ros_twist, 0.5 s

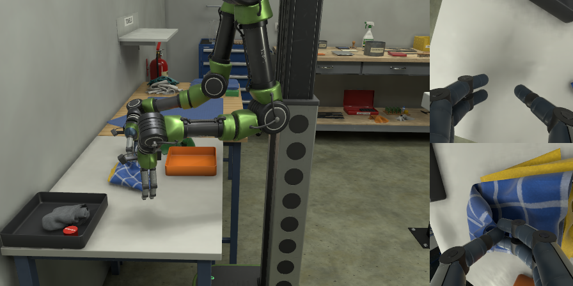R 467 -77 61, 0 55 -84, -1 -84 -55, 0, tips 0 -5 143, 12 4 146, -12 0 143. L 351 237 104, 7 0 -100, 34 -94 2, 34, tips 0 26 145, 12 -25 146, -12 -25 146. Base. Camera 141 1305 686, 0 -93 -37, -100 -1 1

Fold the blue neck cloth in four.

right_twist: {linear: {x: 0.005, y: -0.037, z: -0.030}, angular: {x: 0.12, y: 0.00, z: 0.01}}
right_gripper: {position: 0.000}
right_thumb: {thumb_x: 0.000, thumb_y: 0.000, thumb_z: 0.000}
right_index: {index_x: 0.000, index_y: 0.000, index_z: 0.000}
right_middle: {middle_x: 0.000, middle_y: 0.000, middle_z: 0.000}
left_twist: {linear: {x: 0.000, y: -0.001, z: 0.000}, angular: {x: 0.00, y: 0.00, z: 0.00}}
left_gripper: {position: 0.034}
left_thumb: {thumb_x: 0.000, thumb_y: 0.000, thumb_z: 0.000}
left_index: {index_x: 0.000, index_y: 0.000, index_z: 0.000}
left_middle: {middle_x: 0.000, middle_y: 0.000, middle_z: 0.000}
cmd_vel: {linear: {x: 0.000, y: 0.000}, angular: {z: 0.000}}
